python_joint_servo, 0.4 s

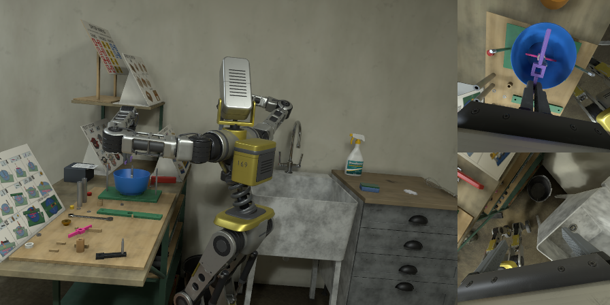R joints 3 115 22 116 -57 99 -147, 308 -348 298, 0 0 -100, 0 -100 0, 110. L joints 93 45 -78 97 -86 103 -1, 457 207 192, -1 0 -100, -81 -59 1, 5. Torso joints 414. Base. Camera -757 1244 580, 54 -82 -20, -82 -56 9
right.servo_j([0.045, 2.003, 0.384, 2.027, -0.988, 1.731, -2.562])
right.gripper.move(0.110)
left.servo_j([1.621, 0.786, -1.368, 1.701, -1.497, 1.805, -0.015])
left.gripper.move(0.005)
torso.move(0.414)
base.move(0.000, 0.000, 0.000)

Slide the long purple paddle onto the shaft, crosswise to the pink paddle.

left.servo_j([1.609, 0.770, -1.373, 1.746, -1.501, 1.791, 0.053])
left.gripper.move(0.000)
